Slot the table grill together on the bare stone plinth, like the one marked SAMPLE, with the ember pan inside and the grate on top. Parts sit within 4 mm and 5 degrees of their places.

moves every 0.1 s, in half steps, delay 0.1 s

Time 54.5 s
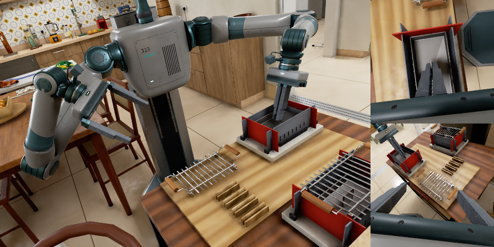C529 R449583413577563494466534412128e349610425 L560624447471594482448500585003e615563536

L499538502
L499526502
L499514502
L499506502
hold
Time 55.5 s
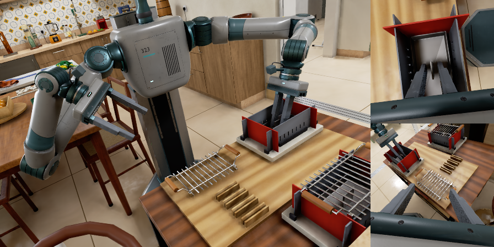C529 R450585411575566493462534414075e350609424 L560630447471594482448500585027e614566537

R529554465507526536460e523432440 L501474503
R530560468506530538481e527420438 L499450502
R529562467506532540500e539420435 L499418502
R529564465506534540500e553426434 L497394501
R529562461503536541500e568432435 L492388498500494500500
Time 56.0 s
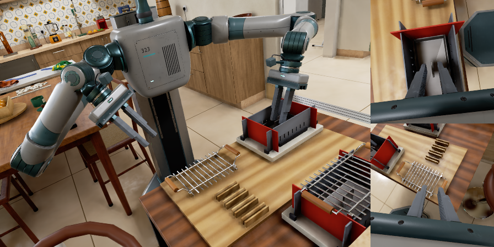C529 R457597404554583485439525425029e355597413 L560622447471594482448500585027e615563537

R529564461501536540500e577438439 L483398494500486500500
R527568462500534538500e575446449 L473424487500474500500
R522574466500532533500e565454460 L462450482500464500500
R516582475498526528500e547462471 L456472477500456500500
R510588483499520522500e531472481 L450486474500450500500
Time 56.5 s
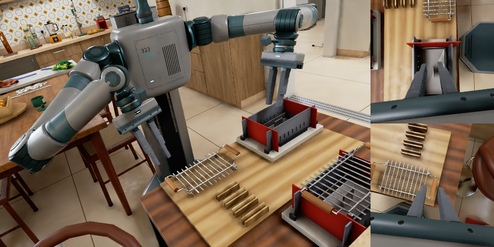C529 R463613396523594476418506443029e371584400 L555605444475594477433500574027e614555532

R504580491498512514500e515490492 L448492474500448500500
R500564496498508508500e504506500 L446494473500448500500
R498540499 L446494473500448500500
L448496474500448500500
L448496474500448500500
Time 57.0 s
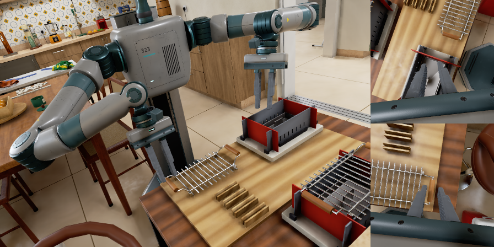C529 R464626395515595474414500448029e373583400 L545604438485594470411500546027e612553520

L448496474500448500500
L447496475499448502500
L449496476499448502500
L449496476500446500500
L449496476500446500500
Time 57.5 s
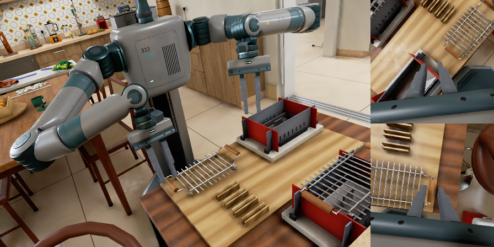C529 R464626394515595474414500448029e373583400 L535604433496594467401500511027e605551505

L449496476500448500500
L449496476500448500500
L449496476500448500500
L450496479500448500500
L452500480500450500500e435492421
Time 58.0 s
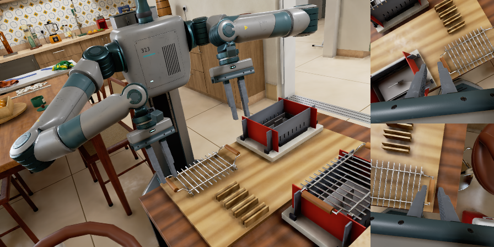C529 R464626394515595474414500448029e373583400 L526603428507594468403500478027e597550490

L453510482500452500500e442496431
L461534484500460500500
L469560490500470500500
L483586494500480500500
L492600498
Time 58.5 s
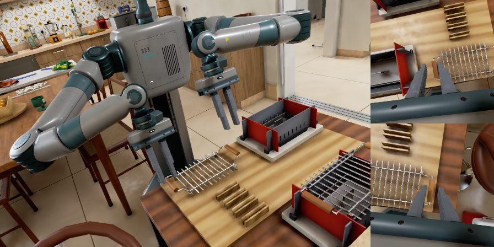C529 R464626394515595474414500448029e373584400 L518611424517595472414501450027e584553476

L497592501
L501572503
L501542503
L501520503
hold
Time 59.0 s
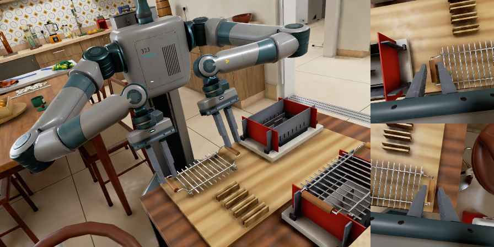C529 R464626394515595474414500448029e373584400 L517625424517595473415501448027e584562476

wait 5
R500496504 L501498503
hold
hold
hold
R501508503 L501510503
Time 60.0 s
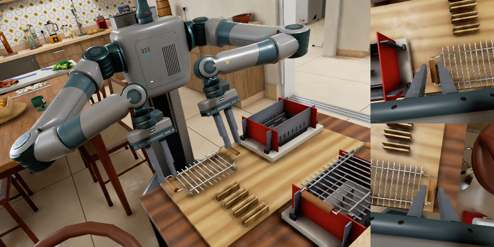C529 R464626395515595474414500448029e373583400 L517625424517595472414500448027e584563476

R503520504 L501522503
R503532504 L501536503
R504540502 L501544503e502524505
R504538502 L503542504
R503530504 L501532503
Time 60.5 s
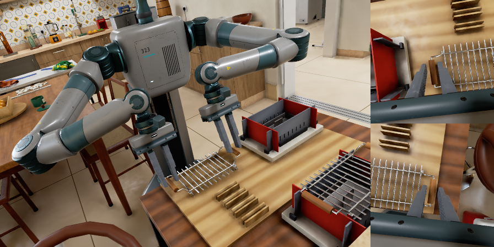C529 R464631395515595474414500448029e373586400 L518631424517595472414501448027e584566476

R501518503 L500518504
hold
hold
R501498503500500500472 L501500503500500500472
hold
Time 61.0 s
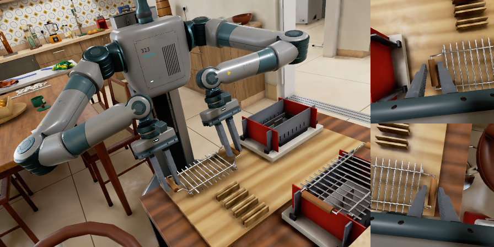C529 R464634395515595474414500448020e372588401 L518635424517595472414500448019e584568477

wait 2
R501494503 L501496503
R501480503 L499482502
R501458503 L499460502
R501426503 L499428502
R501398503e512432475 L501400503
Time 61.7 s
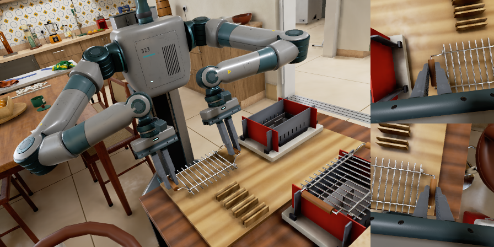C529 R464631395515595474414500448015e373586400 L518631424517595472414500448015e584565477

R505376504e513390467 L503376504
R510366507e514368465 L508368506
R527378517e535372468 L525378516
R549398527e556390471 L549400527
R582432543e588406473 L579432544
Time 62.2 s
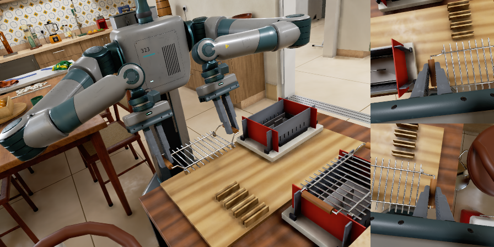C529 R466610395515595474414500448015e376567395 L519610425517594472415500448015e585553477

R607458554e617436475 L607460554
R624480565e643454483 L624480565
R633490569e650454491 L632492568e561502586
R637494571e654458501 L634494572e584504645
R637494571e655466508 L634496572e576506655
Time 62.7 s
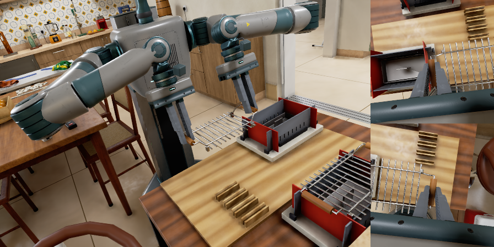C529 R488601407514596475414499449016e406551390 L542602436518594472414501448015e603548501

R640496570 L637498571e571508665
R639498571 L636498572e556508663
R637498571 L634498572e547510665
R633502569 L633502571e534512659
R624508565 L622508566e523514645
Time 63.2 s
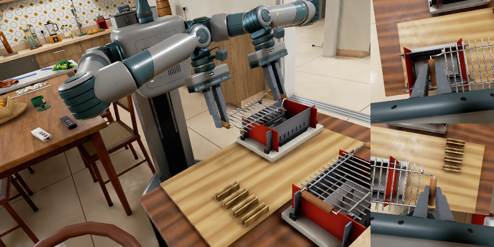C529 R516601421514596475414499448016e437548396 L570602450517595472414500448015e615550534

R610516558 L610516558e513512628
R584522546 L584522546
R560524532 L560524532
R534516518 L533516520
hold
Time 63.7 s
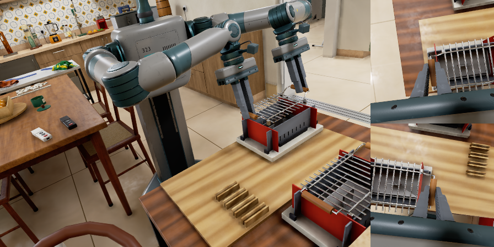C529 R536605430514596475414499448015e454550404 L589606460517594472414500448015e617552554

L503502504
hold
R497496501500500496500
hold
hold
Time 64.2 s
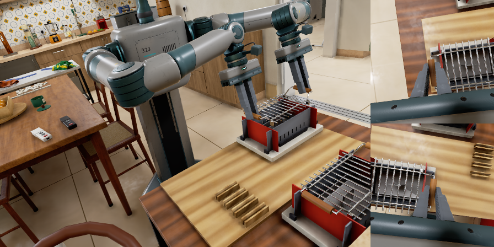C529 R537606431515596475414500448016e455550404 L590607461517594472414500448015e616552555

R497496501
hold
hold
R496496500 L496498500
hold
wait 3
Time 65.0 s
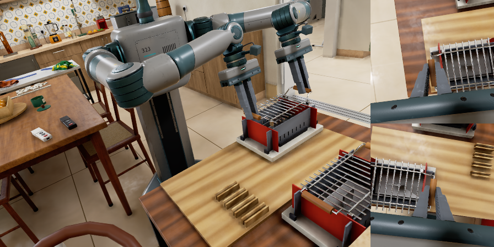C529 R537606431515596475414500448015e454550403 L590607461517594472414500448015e616552555

R496500503 L496502503
R496506503 L496506503
R496512503499502497500 L496512503
R496516503 L496516503
R496518503 L497518501
R497518501 L496518503
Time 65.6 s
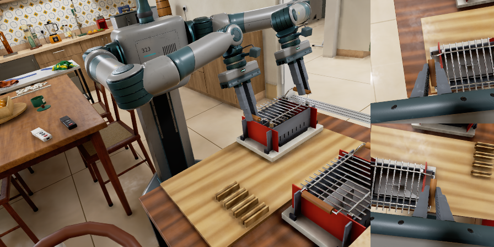C529 R536609431516595475414500448015e454552403 L590609461517594472414500448015e616553555

R497514501 L497516501
R497512501 L497514501
hold
hold
hold
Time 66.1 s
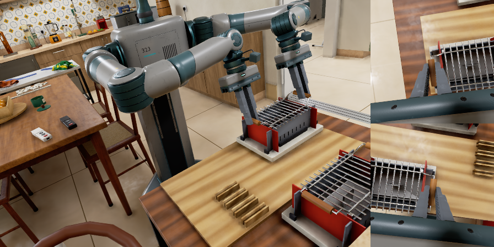C529 R536611431516595475414501449015e454554403 L590612461517594472414500448015e616554555

hold
R498500499499500502513 L497502501502500501513
hold
R497496501 L497496501500500500500
R497490501 L497490501
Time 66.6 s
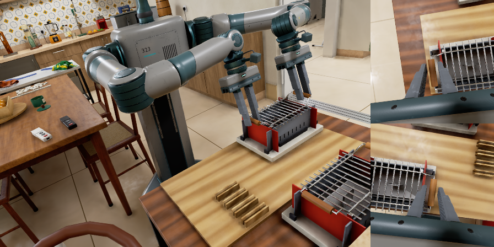C529 R536612431515595474414500449028e454554404 L590612461517595472414500449028e616554555

R497476501 L496476503
R496460500 L497460501
R490442498 L503440508
R479426497 L511426514
R460422492e465430486 L523420531
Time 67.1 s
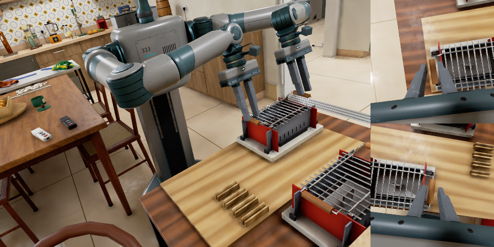C529 R535604431515595474414500449028e454549403 L590604462517594472414500448028e616552556

R440424487e448424480 L537424544
R427434481e432432475 L545434554
R423444481e429458473 L550444559
R432458484e439474478 L543458551
R447470486 L532470539
